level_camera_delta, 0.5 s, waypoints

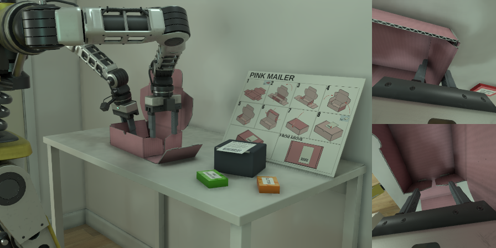R -72 294 1349, 0 100 1, 80 -1 60, 72. L -202 337 1523, 18 97 14, -60 0 80, 32. Base. Camera 1172, 0 19 98, 100 0 0

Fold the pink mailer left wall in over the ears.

R498515496499500501501 L497502514525500468473 B500500500
